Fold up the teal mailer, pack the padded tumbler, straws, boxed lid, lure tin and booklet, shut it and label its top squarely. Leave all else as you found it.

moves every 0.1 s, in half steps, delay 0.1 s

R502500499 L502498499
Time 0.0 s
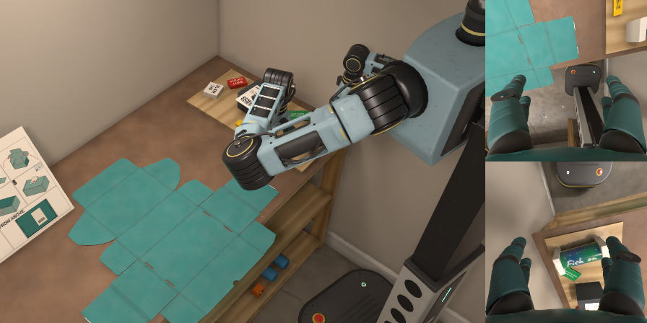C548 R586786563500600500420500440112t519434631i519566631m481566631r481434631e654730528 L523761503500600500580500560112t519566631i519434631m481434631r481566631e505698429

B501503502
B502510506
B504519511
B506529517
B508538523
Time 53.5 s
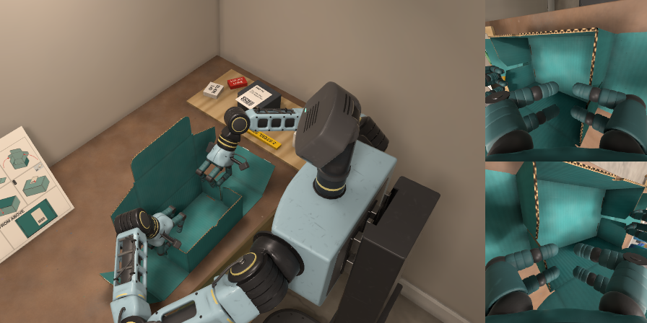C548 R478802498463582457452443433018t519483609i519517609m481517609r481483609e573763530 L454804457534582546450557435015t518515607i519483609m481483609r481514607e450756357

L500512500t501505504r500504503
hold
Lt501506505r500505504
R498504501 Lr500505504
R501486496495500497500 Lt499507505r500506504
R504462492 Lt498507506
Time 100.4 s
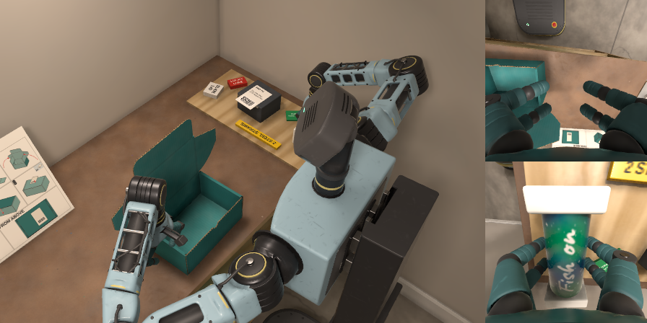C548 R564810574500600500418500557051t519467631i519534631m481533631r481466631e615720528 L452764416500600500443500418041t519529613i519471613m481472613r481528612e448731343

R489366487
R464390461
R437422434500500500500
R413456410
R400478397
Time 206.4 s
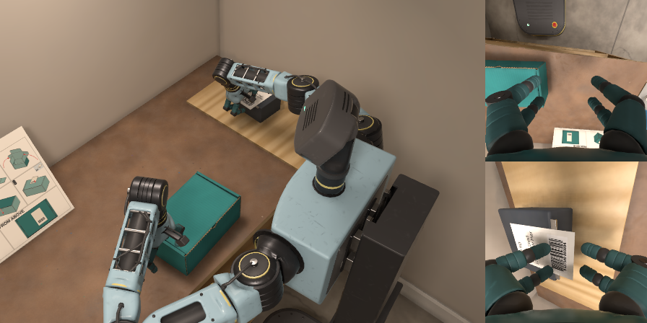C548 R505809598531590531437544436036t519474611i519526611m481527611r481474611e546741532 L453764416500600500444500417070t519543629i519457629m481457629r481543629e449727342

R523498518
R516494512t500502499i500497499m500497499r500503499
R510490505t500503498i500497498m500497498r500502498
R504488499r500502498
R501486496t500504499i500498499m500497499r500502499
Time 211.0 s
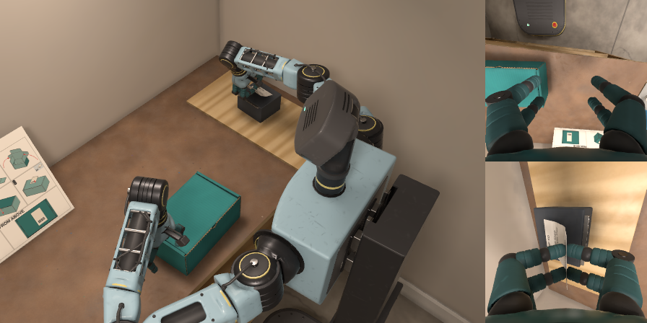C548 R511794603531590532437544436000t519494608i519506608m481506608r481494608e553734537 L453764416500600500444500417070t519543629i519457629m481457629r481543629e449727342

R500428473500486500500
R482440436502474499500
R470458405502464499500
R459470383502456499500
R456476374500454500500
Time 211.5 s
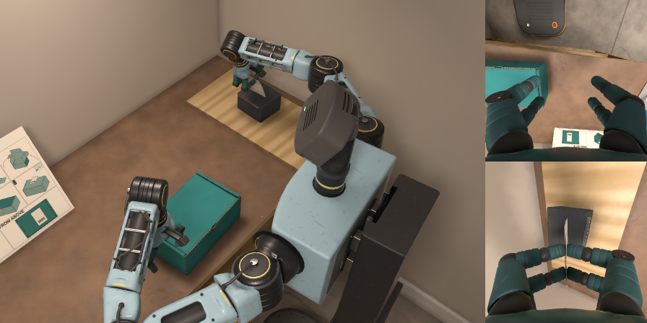C548 R509781595526589537447545428000t519494608i519506608m481506608r481494608e564729540 L453764416500600500444500417070t519543629i519457629m481457629r481543629e449728342

R452478370500452500500
R452480370500452500500e518492503
R451480371500452500500
R453482372500452500500
R453484372500454500500
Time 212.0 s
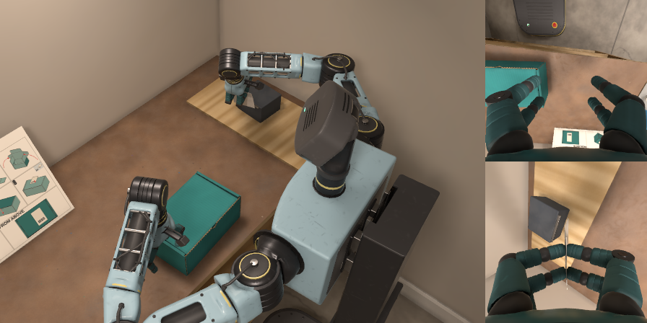C548 R500777573514589544469546417000t519494608i519506608m481506608r481494608e569729541 L453764416500600500443500417070t519543629i519457629m481457629r481543629e449728342

R451484373500452500500
R452486375500452500500
R452488377500452500500
R454492376500452500500
R455494378500452500500e455496491
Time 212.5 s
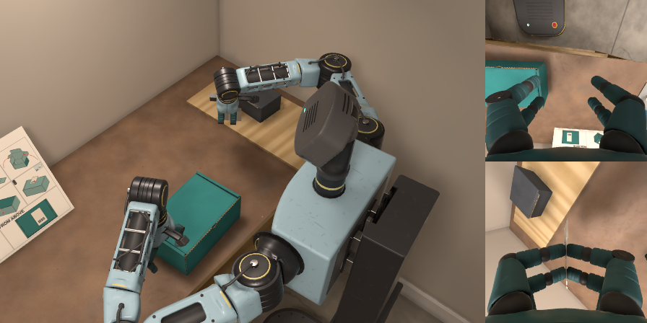C548 R490774549500588547497547412000t519494608i519506608m481506608r481494608e565728541 L453764416500600500444500417070t519543629i519457629m481457629r481543629e449728342

R455496380502452499500
R454498382502452499500
R455500384502452499500
R455500386500452500500
R457502386500452500500
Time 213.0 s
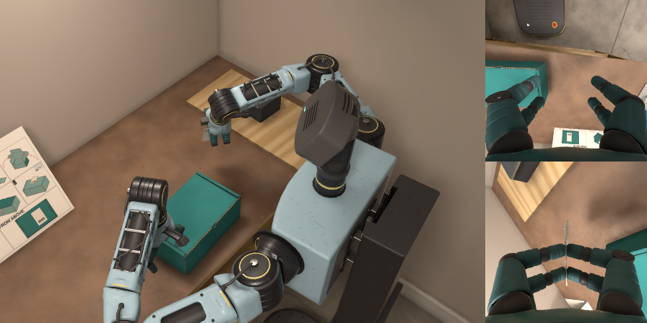C548 R481773526485587546525548416000t519494608i519506608m481506608r481494608e556728538 L453764416500600500444500417070t519543629i519457629m481457629r481543629e449728342

R457502386500452500500
R457504386501452502500
R458504387501452502500
R458504387501452502500
R459504389501452502500e440496464
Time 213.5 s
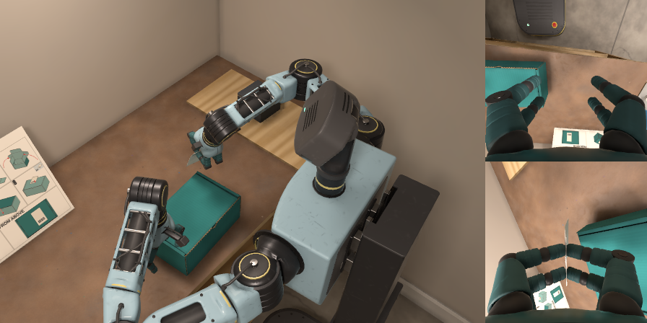C548 R472774504471587540550549429000t519494608i519506608m481506608r481494608e544729534 L453764416500600500444500417070t519543629i519457629m481457629r481543629e449728342

R458504387503452501500
R460502395503454501500
R471502421500466500500
hold
hold
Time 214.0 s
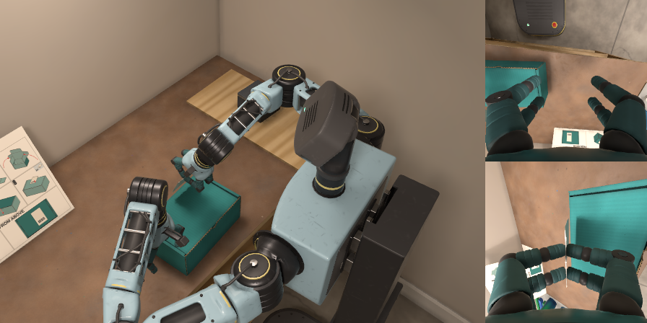C548 R463775484461586531569550448000t519494608i519506608m481506608r481494608e533728526 L453764416500600500444500417070t519543629i519457629m481457629r481543629e449728342

hold
hold
hold
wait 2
R503500503
hold
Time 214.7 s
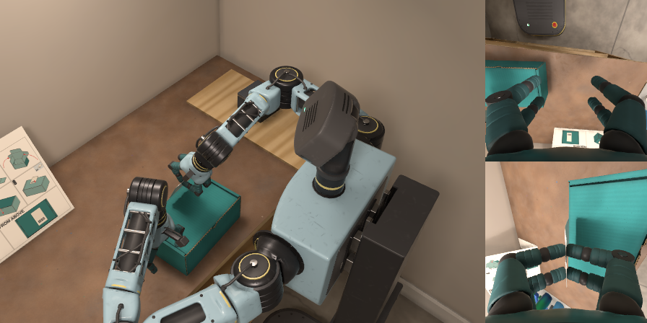C548 R462775481459587529571550450000t519494608i519506608m481506608r481494608e532728526 L453764416500600500444500417070t519543629i519457629m481457629r481543629e449728342

hold
hold
hold
R509520501
R515538501501498502500
R518548498m500495496r500505497
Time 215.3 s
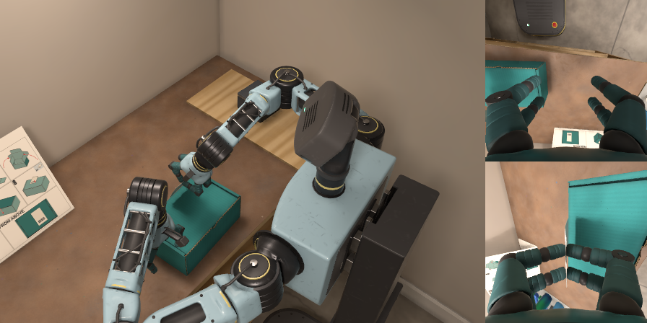C548 R463776482460587529571550450000t519494608i519506608m481506608r481494608e532729526 L453764416500600500444500417070t519543629i519457629m481457629r481543629e449728342

R521544493
R525536486
R530532482
R533532479
R533536479
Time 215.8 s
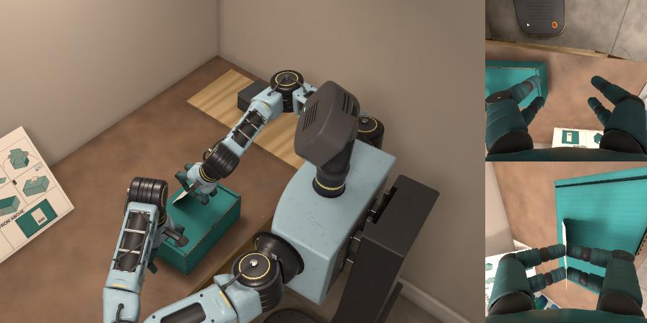C548 R467785479458586529571551451000t519494608i519506608m481506607r481494608e534733526 L453764416500600500444500417070t519543629i519457629m481457629r481543629e449728342

R531542480
R528546483
R522550484
R521552487
R516550491
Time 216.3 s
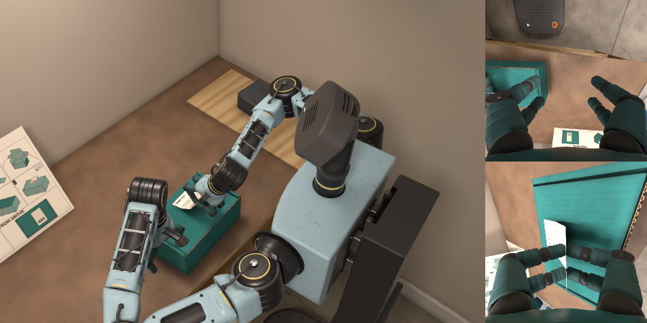C548 R472793476459586529571551451000t519494608i519506608m481506607r481494608e534737526 L453764416500600500444500417070t519543629i519457629m481457629r481543629e449728342

R513544494
R509530495
hold
R504506499
hold
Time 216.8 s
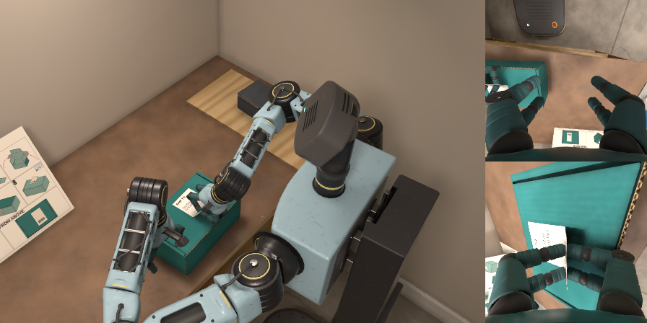C548 R474800475459586529571550451000t519494608i519506608m481506607r481494608e534741525 L453764416500600500444500417070t519543629i519457629m481457629r481543629e449728342

hold
R501498502493500492500t500502499i500497498m500496497r500504497
R499500503486500483500t500501499i500499499m500499499r500501499
R497500503481500474500t500499500i500501500m500501500r500499500
R499500503480500471500
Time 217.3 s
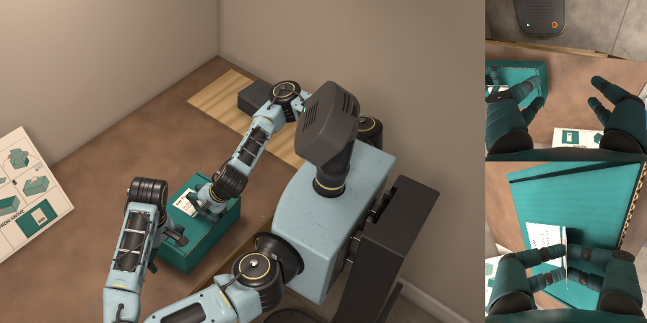C548 R473800475463589526573545449000t519493608i519506608m481506607r481494608e534741525 L453764416500600500444500417070t519543629i519457629m481457629r481543629e449728342

R497500503478500471500t500497500i500503500m500503500r500497500
R497502505478500469500t500499500i500501500m500501500r500499500
R495504506477500467500t500492500i500508500m500509501r500492500
R497504505476500466500t500494500m500509502
R497506505474500464500t500490501i500511501m500516503r500490501
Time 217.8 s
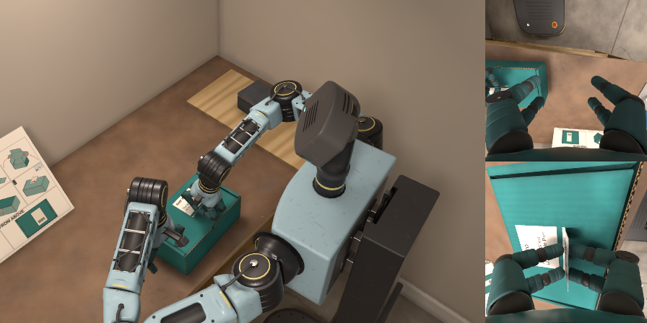C548 R473801475483598512580521444007t519488608i519511608m481510606r481489608e534741525 L453764416500600500444500417070t519543629i519457629m481457629r481543629e449728342

R499506503474500464500t500495501i500506501m500513503r500494501
R499508503473500462500t500494501i500507501m500515503r500493501
R499508503474500464500m500511502
R501508502478500469500t500497500
R502508499483500478500t500496500i500505500m500502500r500496500
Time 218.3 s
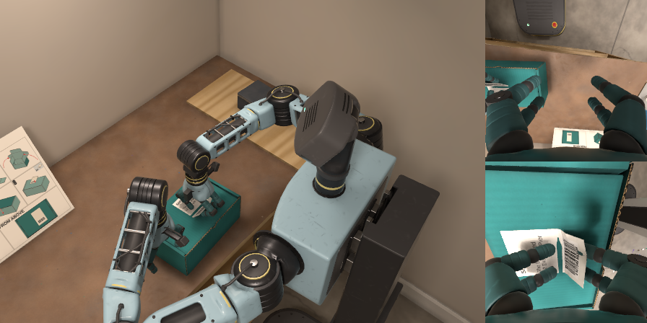C548 R473802476507600495582491443026t519479609i519522609m481525609r481479609e532742523 L453764416500600500444500417070t519543629i519457629m481457629r481543629e449728342

R504504499m500501500
R506500498t500496501i500506501m500501501r500496501
R507494496500500500500t500497502i500505502
R511492494t500495503i500506503m500502502r500495503
R511490494503500501500t500495504i500506503m500502502r500495504
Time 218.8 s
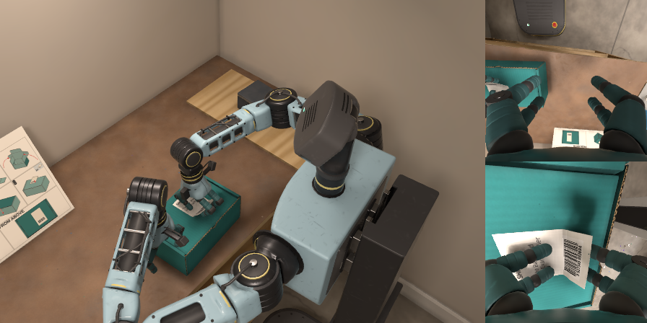C548 R473802475514598489581482444035t519475610i519526610m481526610r481475610e531744521 L453764416500600500444500417070t519543629i519457629m481457629r481543629e449728342

R513492494503500501500t500494504i500506503m500503502
R511492494t500491507i500510505m500505504r500492506
R511492494501500504500t500489507i500513506m500507505r500490507
R510492497501500504500t500490507i500508505m500508506r500491506
R508494498t500489507i500506506m500509508r500491507
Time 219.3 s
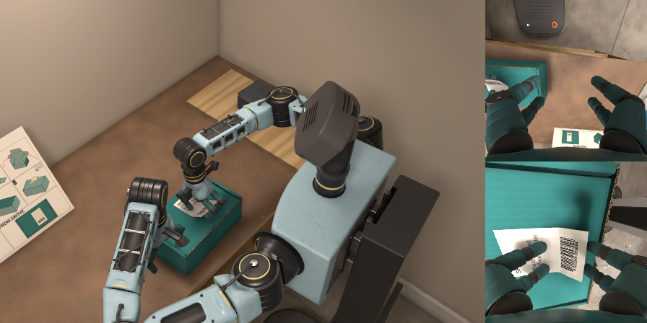C548 R475800474513599491581484443052t519467617i519535617m481532615r481466617e531743522 L453764416500600500444500417070t519543629i519457629m481457629r481543629e449728342

R508496498501500502500t500488509i500504506m500507508r500492508
R508494498503500501500t500489507m500504505r500496505
R503488501504500507500t500489506r500497504
R497482505507500510500r500500501e502482508
R495482506506500511500t500494501r500501499
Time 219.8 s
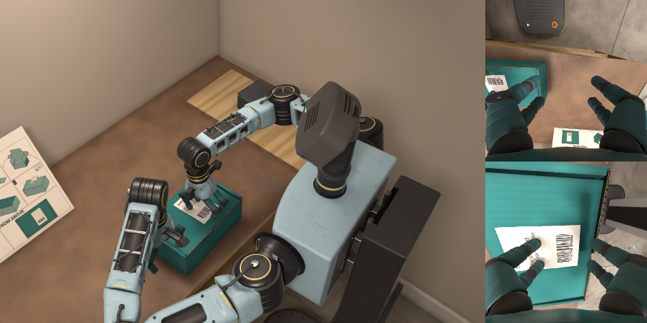C548 R476798473509599494581490443070t519453627i519540624m481540623r481458625e532741523 L453764416500600500444500417070t519543629i519457629m481457629r481543629e449728342

Rt500503498r500502499
Rt500507497
Rt500507497
R503498501
hold
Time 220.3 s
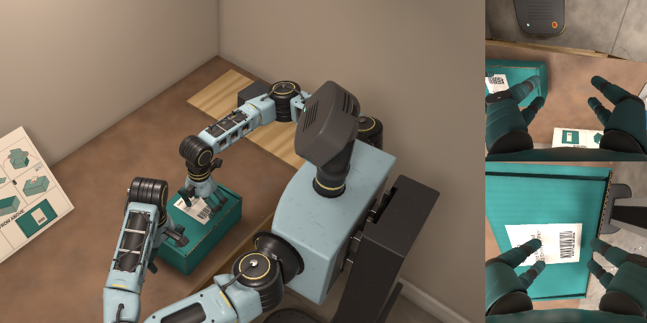C548 R475796474506600496582493443065t519459624i519540624m481540623r481460624e532740524 L453764416500600500444500417070t519543629i519457629m481457629r481543629e449728342

R499498504501500502500
R489500512504502505500
R475504521507504508500
R471512522507504510500
R473520521
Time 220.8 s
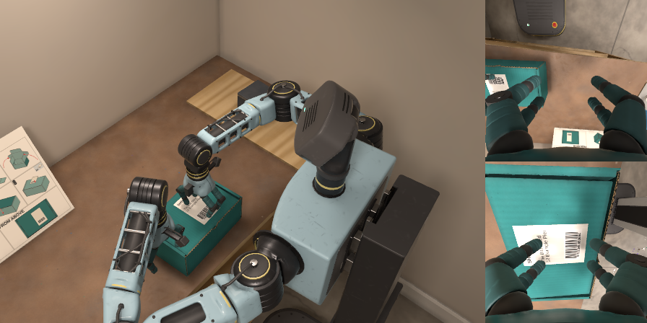C548 R473796476503600498581496442064t519460624i519540624m481540623r481460624e532739524 L453764416500600500444500417070t519543629i519457629m481457629r481543629e449728342

R483524514504502507500
R492526509
R497520503
hold
hold
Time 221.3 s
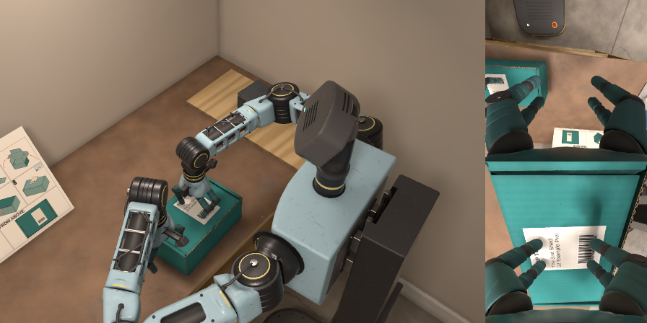C548 R469800478499600500581501441063t519460624i519540624m481540623r481460623e531740523 L453764416500600500443500417070t519543629i519457629m481457629r481543629e449727342

hold
hold
R504478499
R507448496t500496506i500503506m500504507r500495507
R514424491t500496507r500495507
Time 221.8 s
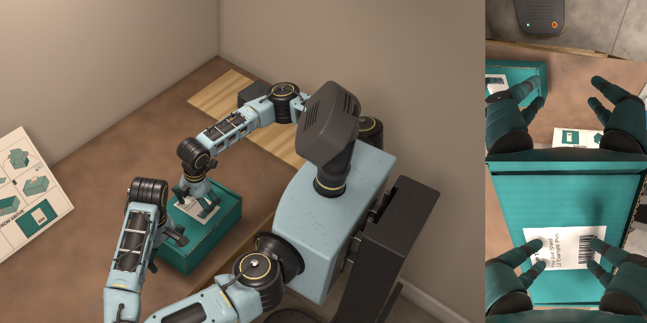C548 R469799478499600501581501441064t519460624i519540624m481540623r481460624e531740523 L453764416500600500444500417070t519543629i519457629m481457629r481543629e449728342

R524414484t500496506i500505506m500506507r500494507
R531420480t500497503i500504503m500503503r500497503
R535424478t500495501i500505501m500505501r500496501
R535430478
R533430479t500495500i500505500m500505500r500495500e499466504
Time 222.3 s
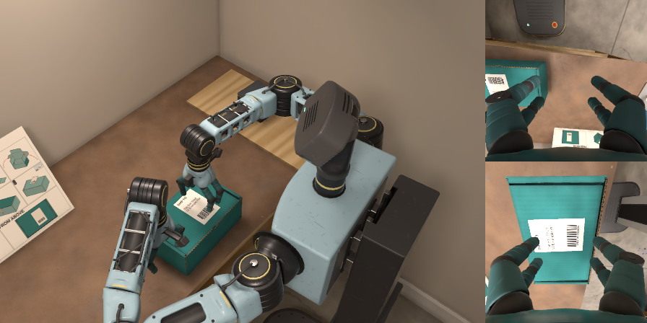C548 R474784475499600500581501441078t519453631i519547631m481547631r481453631e532735525 L453764416500600500444500417070t519543629i519457629m481457629r481543629e449728342

R535430478t500496500
R535430478t500495500i500505500m500505500r500495500
R534430476t500496500i500505500m500504500r500495500
R533434479
R524452484m500502500r500498500
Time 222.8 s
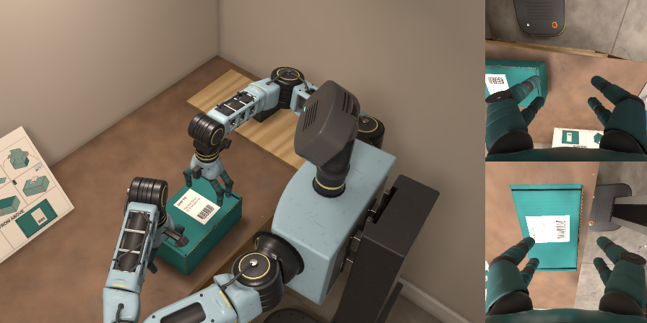C548 R480771470499600500581501441090t519446631i519553631m481553631r481447631e532729525 L453764416500600500444500417070t519543629i519457629m481457629r481543629e449727342

hold
hold
R504496499
hold
hold
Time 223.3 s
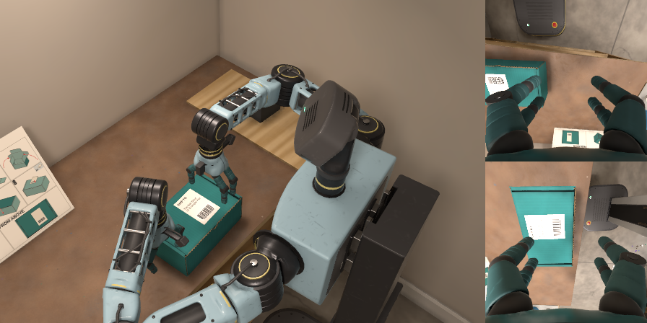C548 R482766469500600500581501441092t519446631i519554631m481554631r481446631e531727525 L453764416500600500444500417070t519543629i519457629m481457629r481543629e449727342

hold
hold
hold
hold
hold
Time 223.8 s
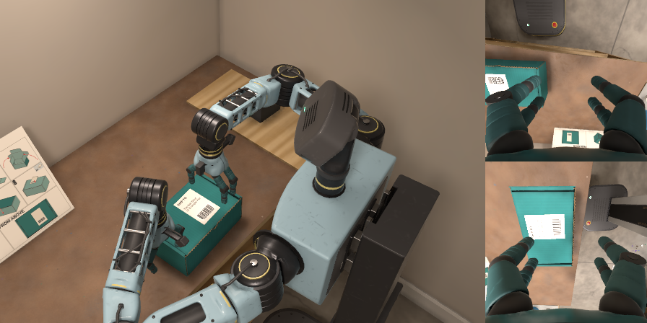C548 R482766469500600500581500441092t519446631i519554631m481554631r481446631e531726525 L453764416500600500444500417070t519543629i519457629m481457629r481543629e449727342

done
